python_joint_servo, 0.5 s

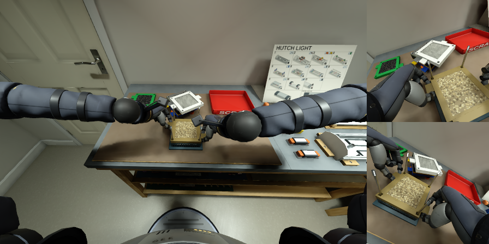R joints 109 44 -111 140 52 -71 111, 418 -84 63, 1 21 -98, 100 -1 1, 10, tips 15 29 124, 15 65 125, 7 44 69, -9 40 61, -20 39 55. L joints 109 45 -116 128 50 -49 109, 483 60 62, -1 -42 -91, -100 3 0, 11, tips 15 -28 124, 15 -63 125, 7 -44 68, -10 -40 61, -21 -40 55. Torso joints 616. Base. Head 0 48. Camera 129 0 466, 67 0 -74, 0 -100 0
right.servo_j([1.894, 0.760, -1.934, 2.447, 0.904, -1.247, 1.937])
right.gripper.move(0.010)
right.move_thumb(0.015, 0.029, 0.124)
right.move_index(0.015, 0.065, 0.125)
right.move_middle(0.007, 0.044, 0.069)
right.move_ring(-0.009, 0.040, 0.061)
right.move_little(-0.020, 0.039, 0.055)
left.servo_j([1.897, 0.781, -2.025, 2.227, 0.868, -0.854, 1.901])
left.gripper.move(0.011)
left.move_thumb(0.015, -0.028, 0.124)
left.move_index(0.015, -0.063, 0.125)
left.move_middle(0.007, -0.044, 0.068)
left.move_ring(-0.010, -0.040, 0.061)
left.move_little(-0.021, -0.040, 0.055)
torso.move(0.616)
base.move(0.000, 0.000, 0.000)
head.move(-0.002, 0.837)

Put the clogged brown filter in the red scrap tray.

right.servo_j([1.920, 0.765, -1.912, 2.448, 0.949, -1.252, 1.920])
right.gripper.move(0.000)
right.move_thumb(0.016, 0.045, 0.119)
right.move_index(0.017, 0.050, 0.120)
right.move_middle(0.007, 0.044, 0.064)
right.move_ring(-0.010, 0.041, 0.057)
right.move_little(-0.021, 0.040, 0.052)
left.servo_j([1.924, 0.786, -2.014, 2.233, 0.911, -0.861, 1.882])
left.gripper.move(0.000)
left.move_thumb(0.016, -0.043, 0.120)
left.move_index(0.017, -0.049, 0.121)
left.move_middle(0.007, -0.044, 0.064)
left.move_ring(-0.010, -0.041, 0.057)
left.move_little(-0.021, -0.041, 0.052)
head.move(-0.003, 0.837)
